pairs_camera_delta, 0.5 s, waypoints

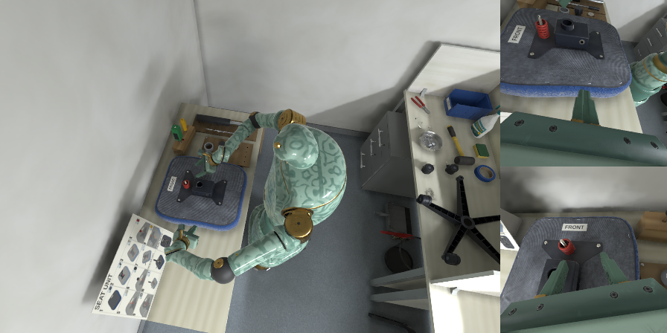R -284 19 1507, -72 40 58, -12 -88 45, 60. L -276 308 1371, 23 -30 93, 94 32 -13, 0. Base. Camera 1517, 4 -47 -88

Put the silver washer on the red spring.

R: position x=+118 y=-93 z=+107 rotation rx=-0.5 ry=+2.9 rz=+9.4 | L: position x=+0 y=+0 z=+0 | base forward=+0 left=+0 turn_left=+0.0
